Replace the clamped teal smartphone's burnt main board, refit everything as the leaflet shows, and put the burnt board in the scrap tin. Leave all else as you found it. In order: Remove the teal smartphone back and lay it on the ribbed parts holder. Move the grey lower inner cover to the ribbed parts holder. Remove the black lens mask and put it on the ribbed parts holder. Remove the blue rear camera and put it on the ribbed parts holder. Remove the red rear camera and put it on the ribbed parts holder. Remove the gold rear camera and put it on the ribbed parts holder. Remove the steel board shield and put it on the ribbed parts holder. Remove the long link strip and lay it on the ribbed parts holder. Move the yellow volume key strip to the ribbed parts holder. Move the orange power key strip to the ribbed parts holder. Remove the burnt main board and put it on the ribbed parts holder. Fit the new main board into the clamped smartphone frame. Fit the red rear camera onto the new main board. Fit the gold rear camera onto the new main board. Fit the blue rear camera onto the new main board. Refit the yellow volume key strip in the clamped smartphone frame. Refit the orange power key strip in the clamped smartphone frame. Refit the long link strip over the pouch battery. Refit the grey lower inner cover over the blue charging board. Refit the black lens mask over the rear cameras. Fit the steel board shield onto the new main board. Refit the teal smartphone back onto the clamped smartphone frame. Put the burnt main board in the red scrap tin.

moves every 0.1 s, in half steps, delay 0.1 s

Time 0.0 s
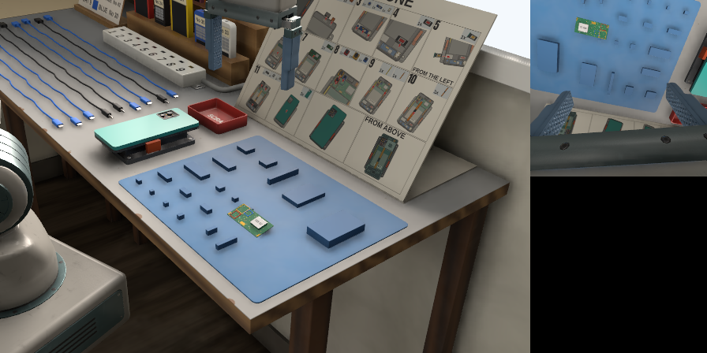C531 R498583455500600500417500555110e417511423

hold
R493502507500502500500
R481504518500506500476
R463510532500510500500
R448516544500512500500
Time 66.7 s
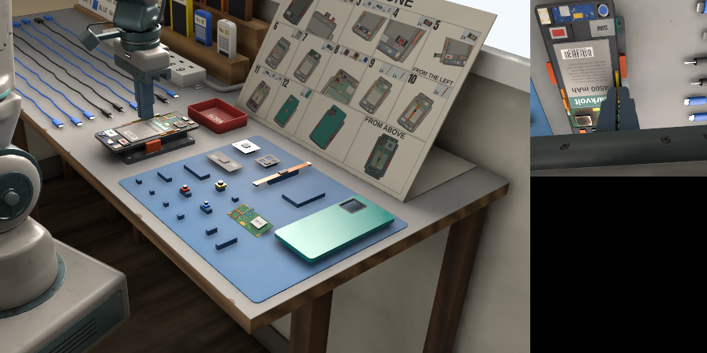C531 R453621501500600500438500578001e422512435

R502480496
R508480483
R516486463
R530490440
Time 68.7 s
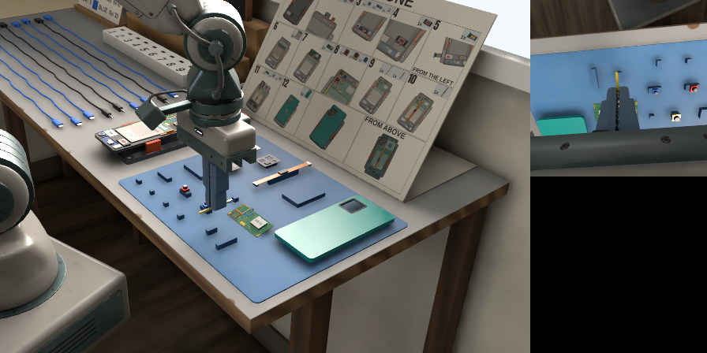C531 R488619425500600501438499578001e414511419

R517520467
R509510484
hold
hold
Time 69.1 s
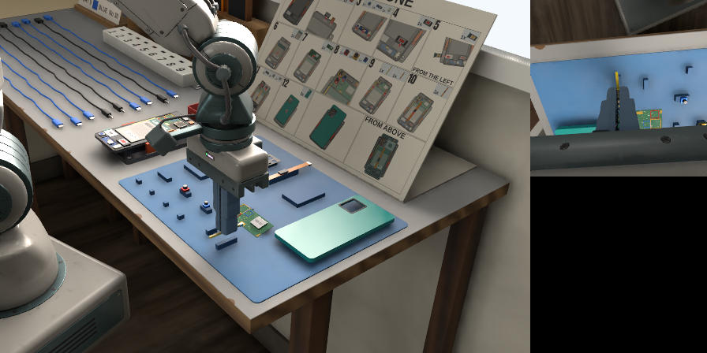C531 R491622419500600500438500578001e420511421

hold
R499512503
R498522504
R499522503
R501514502
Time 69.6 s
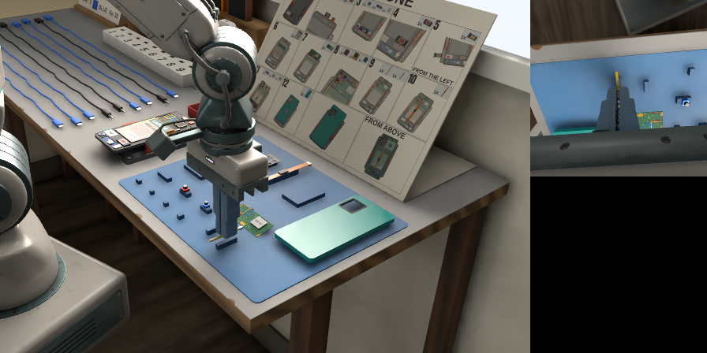C531 R491624420500600500438500578001e422511421

R500508500
hold
hold
R500500500500500500510
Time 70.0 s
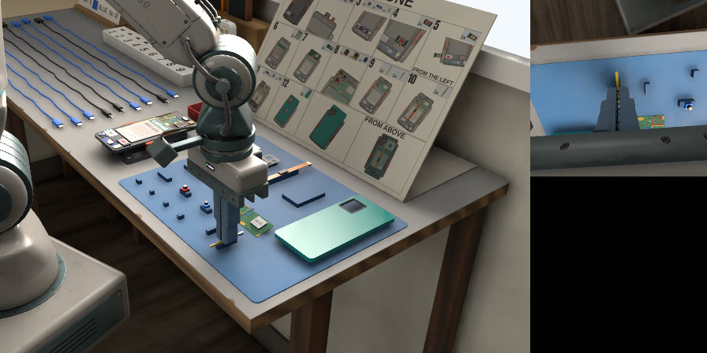C531 R491626420500600500438500578001e423512422

R500498500
R498490501
R498478504
R492470520
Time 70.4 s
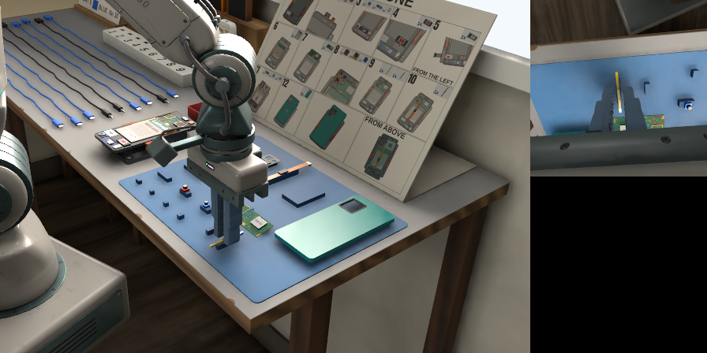C531 R491625420500600500438500578011e422511421

R486468540
R475470567
R465474588
R459484601
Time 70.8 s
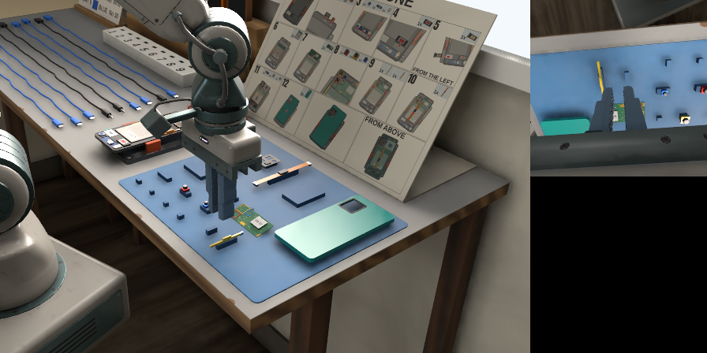C531 R489619428501600500438500578011e416511419

R458494607501500502500
R458500607
R458502607
R458500607
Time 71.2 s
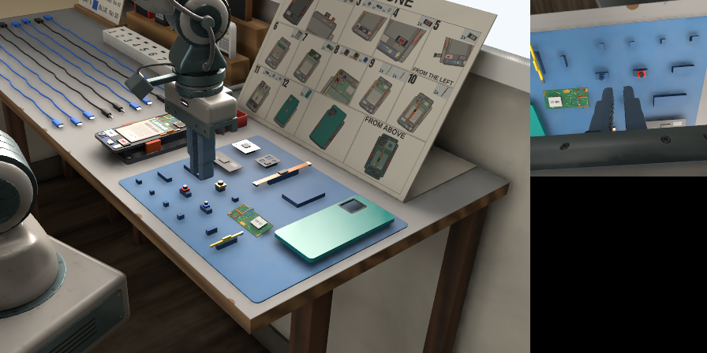C531 R480617449500600500438500578011e412511419

R459500609
R458500607
R460502606
R463506596
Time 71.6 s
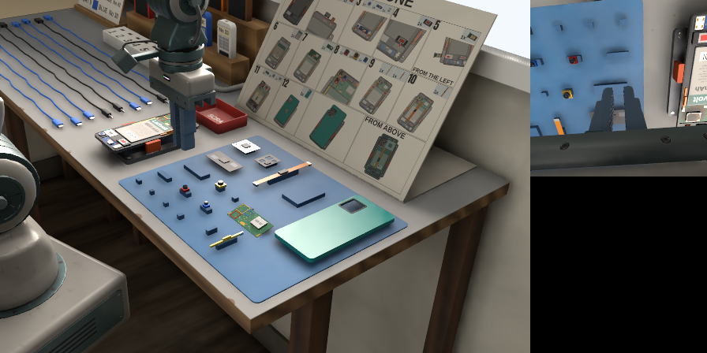C531 R472617470501600500438501578011e415511423

R468508581
R478508558
R487504535
R494502516
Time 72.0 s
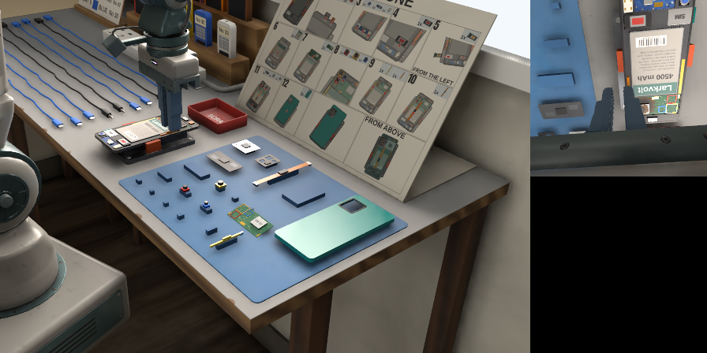C531 R465618487500600500438501578011e420512429

R497500507
hold
hold
hold
